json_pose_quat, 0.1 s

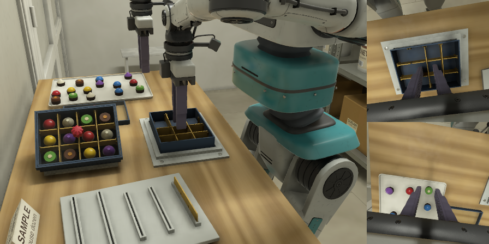R 324 -334 87, 0 0 -100, 14 99 0, 37. L 334 3 48, 0 0 -100, 15 99 0, 28. Base. Camera 647 807 475, -33 -83 -45, -93 37 0
{"right": {"position": [0.324, -0.334, 0.087], "rotation": [0.001, -0.071, -0.997, 0.001], "gripper": 0.037}, "left": {"position": [0.334, 0.003, 0.048], "rotation": [0.001, -0.074, -0.997, -0.001], "gripper": 0.028}, "base": [0.000, 0.000, 0.000]}

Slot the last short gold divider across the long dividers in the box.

{"right": {"position": [0.323, -0.334, 0.087]}, "left": {"position": [0.339, 0.016, 0.068], "rotation": [0.001, -0.026, -1.000, -0.002]}}
